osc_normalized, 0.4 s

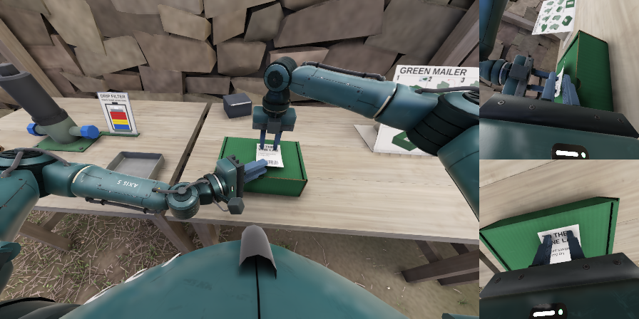R 503 -56 875, 1 0 -100, -3 -100 0, 30. L 397 -30 888, 61 -79 -10, -14 1 -99, 14. Base. Head 4 45. Camera 108 6 1205, 70 5 -71, 8 -100 0

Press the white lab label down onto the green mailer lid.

[0.000, 0.000, 0.010, 0.000, 0.000, 0.000, 0.44, -0.109, 0.150, 0.034, 0.000, 0.000, 0.000, 0.75, 0.000, 0.000, 0.000, 0.000, 0.000]
